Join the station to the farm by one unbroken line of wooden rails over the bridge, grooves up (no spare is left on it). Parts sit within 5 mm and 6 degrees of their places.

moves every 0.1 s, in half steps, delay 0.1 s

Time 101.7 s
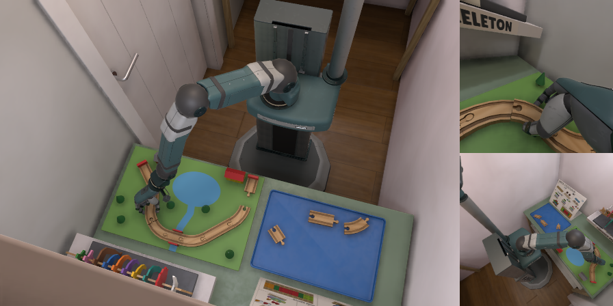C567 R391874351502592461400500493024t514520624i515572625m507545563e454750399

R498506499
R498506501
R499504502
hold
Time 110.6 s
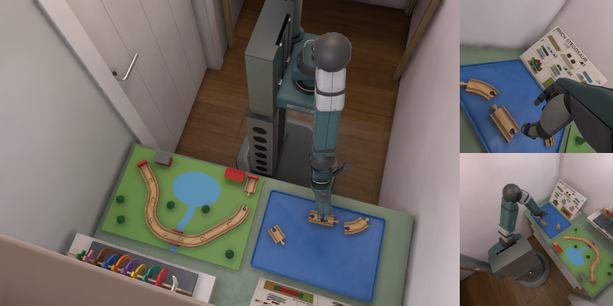C567 R552846339500600502499502400029t515517624i515577626m507543574e549714406

B562500500
B558500500
B552500500
B544500500
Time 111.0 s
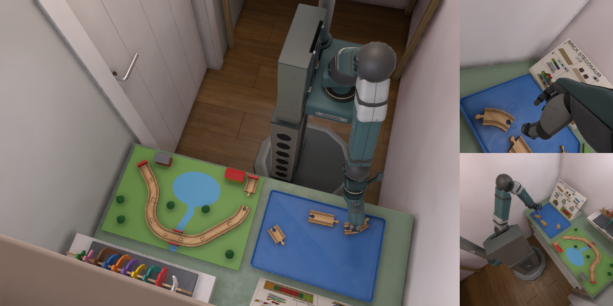C567 R579846329500600502499502400029t515517624i515577626m507543574e574714397

B533500500
B519500500
B506500498
B500500493
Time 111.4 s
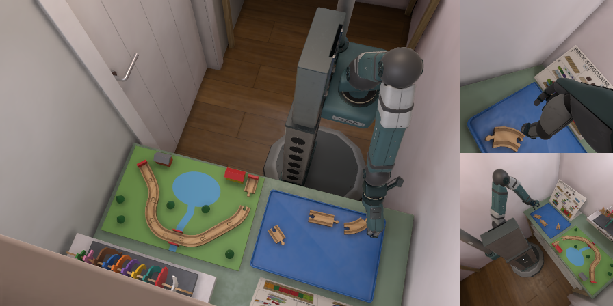C567 R591846325500600502498502400029t515517624i515577626m507543574e587714392

B500499483
B503499472
B504499461
R498500499 B505499451
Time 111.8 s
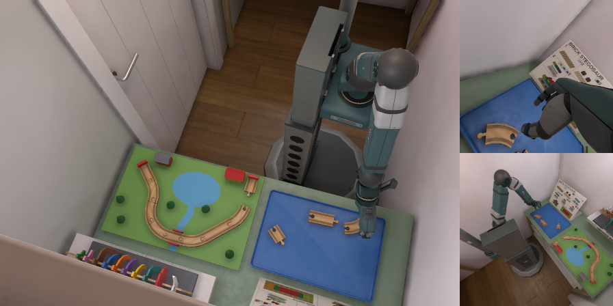C567 R584846324500600502492502400029t515517624i515577626m507543574e585714391

B505499442
B506499436
B506499430
B507499425
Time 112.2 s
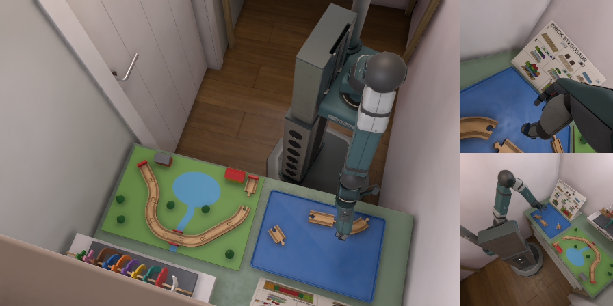C567 R564846323500600502474502403029t515517624i515577626m507543574e579714389

B507499422
R498500499 B507499421
B507499420
B507499422
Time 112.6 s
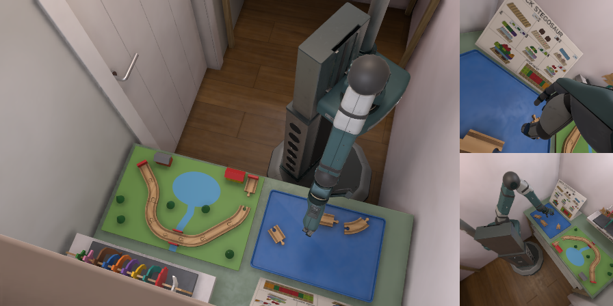C567 R539846327501600502452502412029t515517624i515577626m507543574e569714388

B507499425
B506499430
B506499436
B505499443
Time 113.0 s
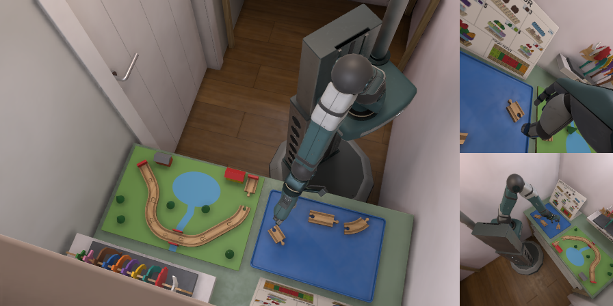C567 R517846337501600501434502425029t515517624i515577626m507543574e559714390

B504499451
R502500501 B503499460
B502499470
B502499481
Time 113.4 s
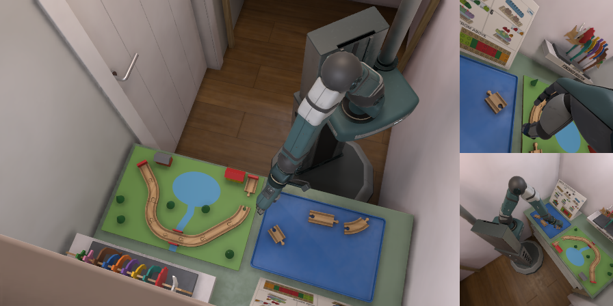C567 R505846345501600501424502435029t515517624i515577626m507543574e553714392

B501499492
R501500498
hold
hold
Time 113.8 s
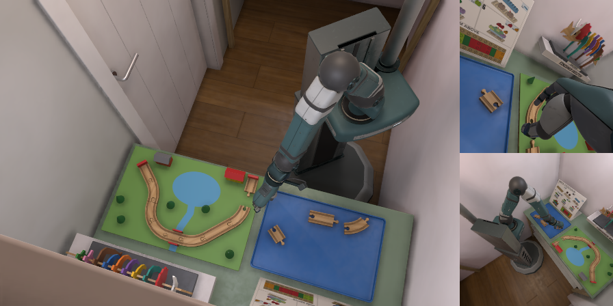C567 R503846346501600501423502436029t515517624i515577626m507543574e552714392

R504504493t500496500i500504500 B500500500
R509512484498498499500
R517530461498494499500
R528548439497490497500
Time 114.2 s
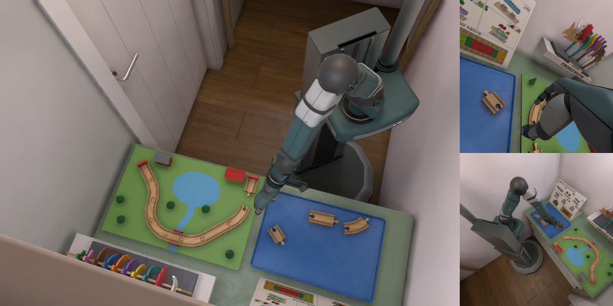C567 R504847344502600500423502436033t515514624i515580626m507543574e552715391

R535568427495490496500
R537578427495490496500
R528574444497492497500
R518560466496496499500
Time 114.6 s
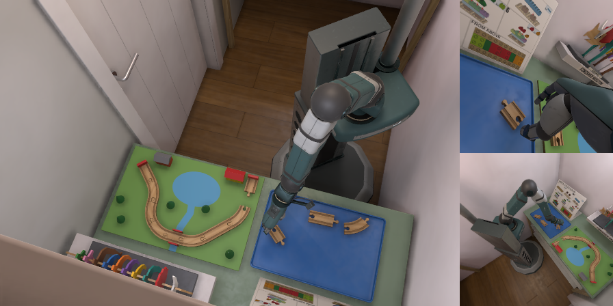C567 R511863329504600498429502430034t515513624i515581626m507543574e547725377

R511542484
R506526493
R502512499500500500500
R500504500
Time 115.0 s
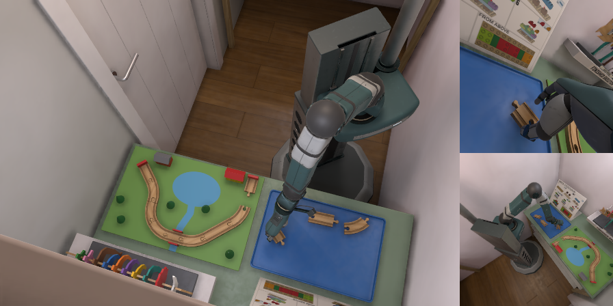C567 R513871326505600497430501429034t515513624i515581626m507543574e544733370

hold
hold
R500504500
R500508500
R500514500
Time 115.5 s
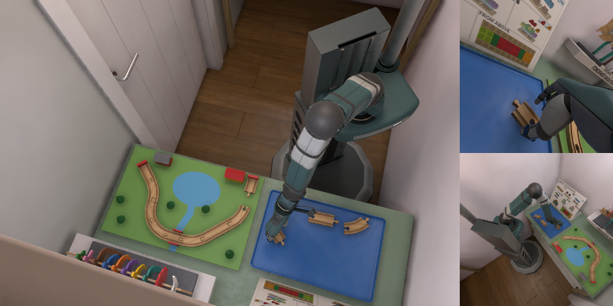C567 R513872326505600497430501429034t515513624i515581626m507543574e543734369

R500518500
R500520500
R500520500
R500514500
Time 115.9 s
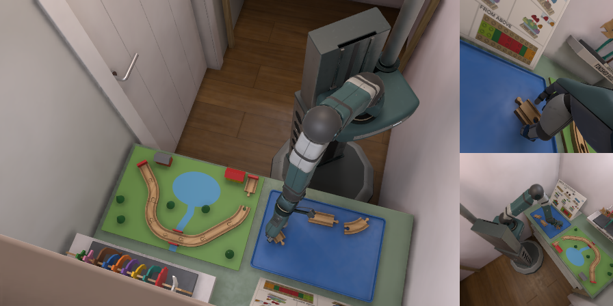C567 R513876326505600497430501429034t515513624i515581626m507543574e542737368

R500510500
hold
hold
hold
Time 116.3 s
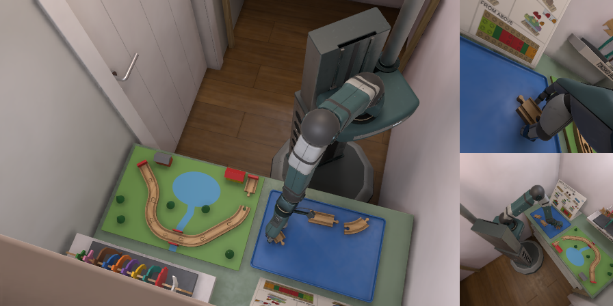C567 R513877326505600497430501429034t515513624i515581626m507543574e541739367

Rt500506500i500495500
hold
Rt500506500i500495500
Rt500504500i500494500
Rt500504500i500494500
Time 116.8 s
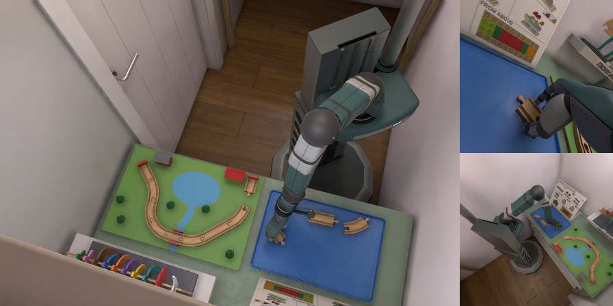C567 R513877326505600497430501429027t515518624i515576626m507543574e541739367

Rt500501499i500496499m500500499
Ri500498499m500500498
Rm500500497
Rt501503500
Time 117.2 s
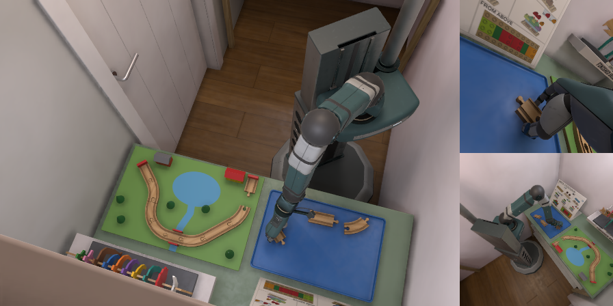C567 R513877326505600497430501429027t515517624i515574625m507543573e541739367

hold
hold
R499500502495512495500
R499500504487524488500
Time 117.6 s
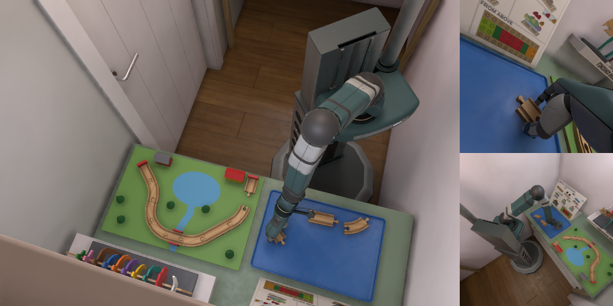C567 R513877326505600497430501429026t515518624i515575625m507543571e541739367

R498502506478538483500
R498502508468550481500
R498502508460554480500
R499504510457552482500
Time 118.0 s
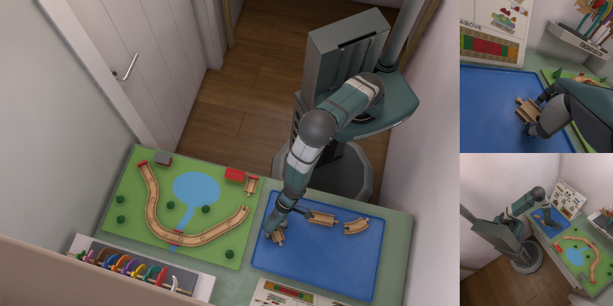C567 R513878326513597479413501450026t515518624i515575625m507543571e539741367

R500504508463540485500
R500504506471526492500
R501502504484514498500t499502500i501497500m500501499
hold
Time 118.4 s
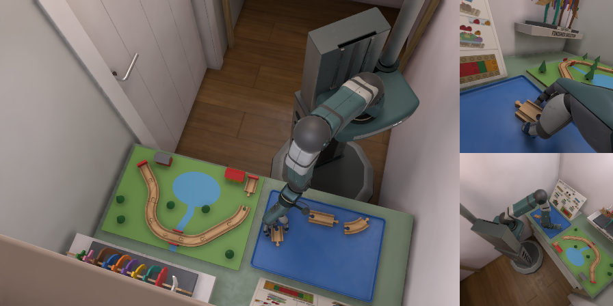C567 R513878327512585448402501479026t515518624i515575625m507543571e536746365

R500500500
hold
Rt500505500i500496500
Rt501510499i501491499m500500499
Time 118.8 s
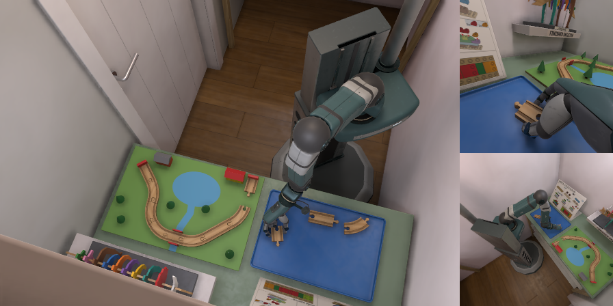C567 R513878327512584447402501480026t515518624i515574625m507544570e536747365

Rt501514497i501487497m500500497
hold
Rt500514497i501486497m500500497
R500490500t501514498m500500497
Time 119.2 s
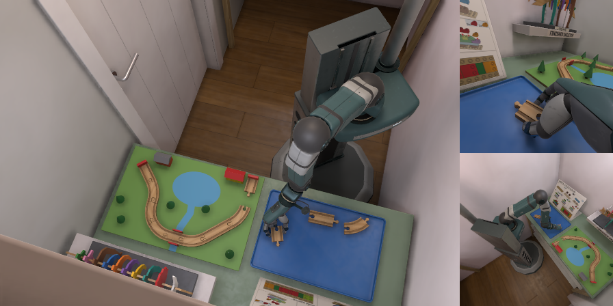C567 R513878327512584447402501480024t515520624i515573625m507544568e536747365

R499478502m500500497
R493466509500502500500
R486460519502506501500m500501498
R470462541502512499500
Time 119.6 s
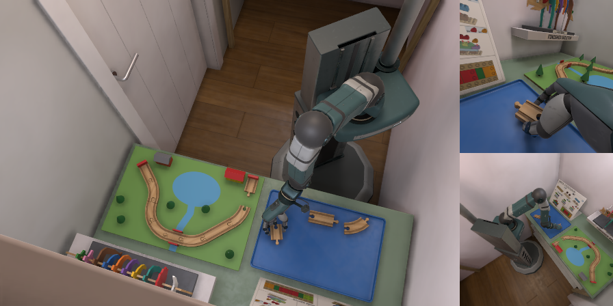C567 R512872328511584447402501481024t515520624i515573625m507544565e537743367

R450470565502518499500
R434484585504524501500
R424494599504526501500
R426500600504526499500
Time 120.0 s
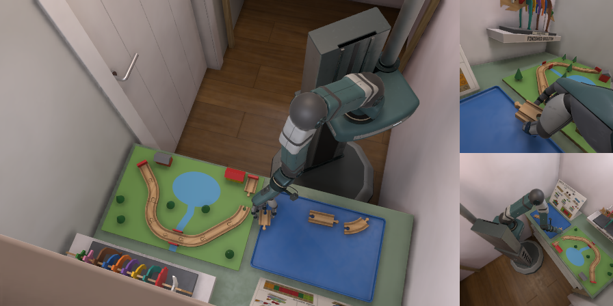C567 R500867343503585448400501495024t515520624i515573625m507545563e534736377

R433502589504524499500
R450508567504518501500
R467514545502512501500
R483516524
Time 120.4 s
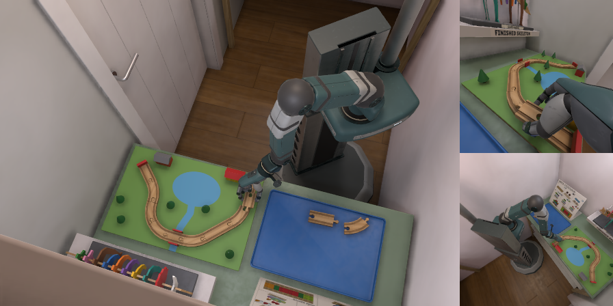C567 R488868359496587450401501511024t515520624i515573625m507545563e527736388

R493514510
R497508503
hold
hold
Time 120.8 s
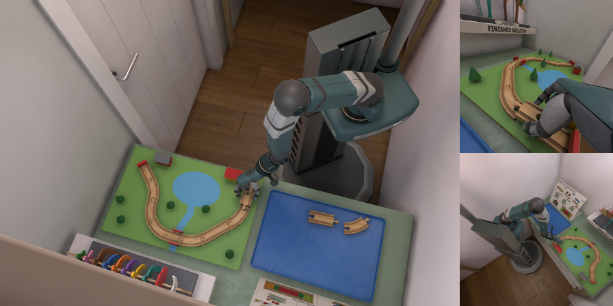C567 R486871361495587451401501513024t515520624i515573625m507545563e524738389

hold
R500502500
R500504500502500501500
R500504500502498501500
R500504500
R500506500
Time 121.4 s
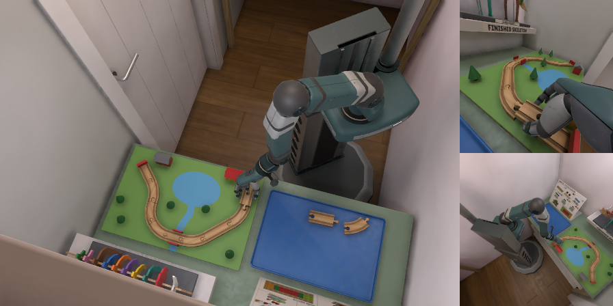C567 R486871361495587451401501512024t515520624i515573625m507545563e524739389

R500508500
R500508500
R500508500
hold
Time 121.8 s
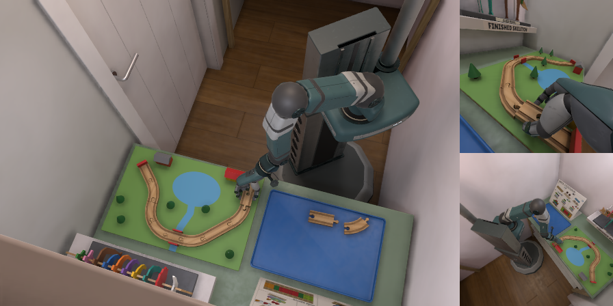C567 R486873361495587451401501512024t515520624i515573625m507545563e523741389

R500502500
hold
hold
R500504500
R500506500
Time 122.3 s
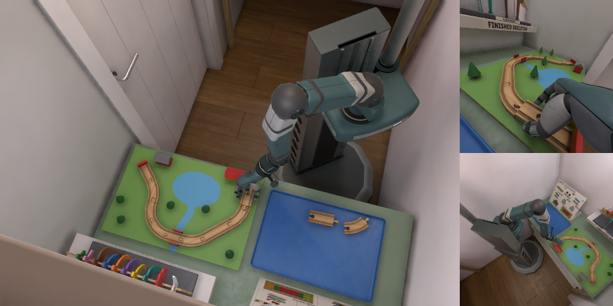C567 R486874361495587451401501512024t515520624i515573625m507545563e522741389

R500508500
R502508501
R502508501
R500506500501500498500
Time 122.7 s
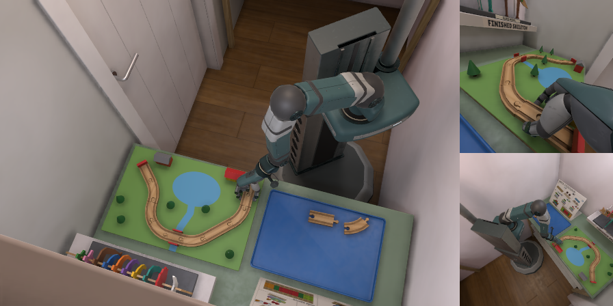C567 R486875361495587451401501512024t515520624i515573625m507545563e521743388

R500504500
hold
hold
Rt501507499i501493499
Rt500501500i499500500
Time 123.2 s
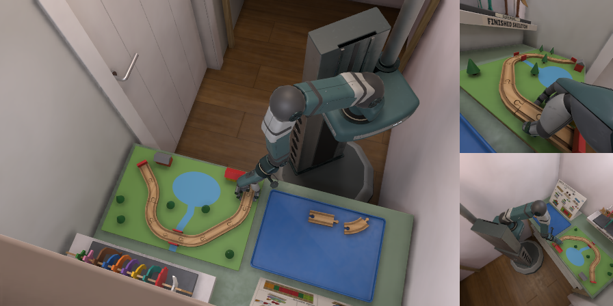C567 R486876361496587452401501512025t515519624i515573625m507545563e521743388

Rt500498500i500502500
Rt500496500i500505500
Rt500496500i500505500
hold
Ri500504500
Ri499504500
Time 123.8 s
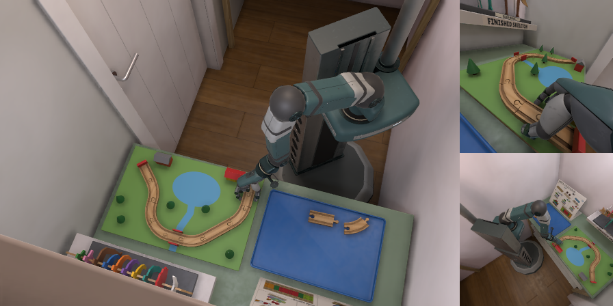C567 R486876361496587452401502512031t515515625i515576625m507545563e521743388

Ri499505500
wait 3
R500490500i500504501
R500474500
R504456501i500499500m500499504
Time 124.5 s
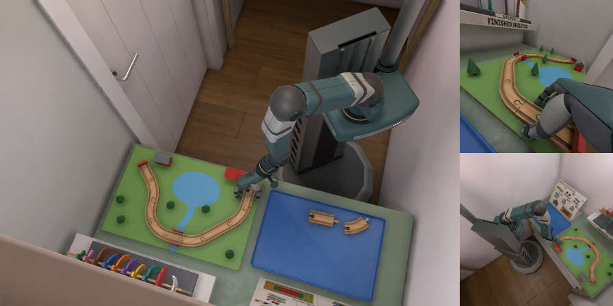C567 R486875361496587452401502512034t515514625i515580625m507545563e522743388

R509440505m500500506
R516428509m500500506
R523424513t500501500m500500506
R525426513500500500500m500499505
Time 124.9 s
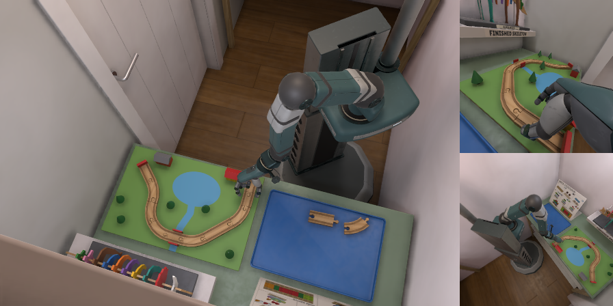C567 R488863362496587452401502512033t515514625i515580625m507545569e529731392

R523434513
R516450509
R509466505
R504484501
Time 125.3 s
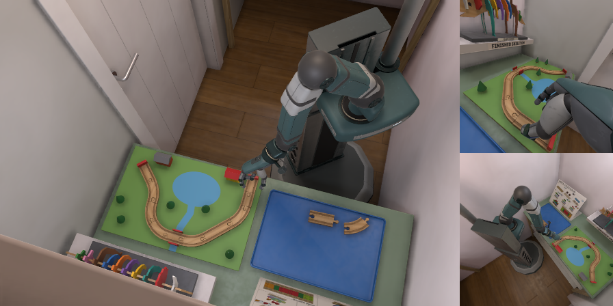C567 R493849365495587452401501512032t515515625i515579625m507544573e541719398

hold
hold
hold
hold
